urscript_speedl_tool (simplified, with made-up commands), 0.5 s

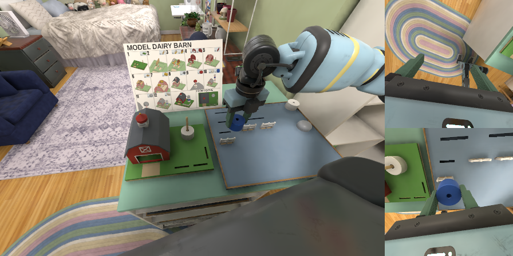R 148 340 315, 0 100 0, 95 0 30, 50. L -464 272 66, 0 100 0, 95 0 31, 110. Base. Head -18 50. Camera 477, 0 77 64, 100 0 0

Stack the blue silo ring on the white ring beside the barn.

right: speedl(in_tool([0.108, -0.209, -0.049, 0.00, 0.00, 0.00]), a=5)
right: rq_move(162)
left: speedl(in_tool([0.000, 0.000, 0.000, 0.00, 0.00, 0.00]), a=5)
left: rq_move(0)
set_base([0.000, 0.000, 0.000])
set_head([0.00, 0.00])
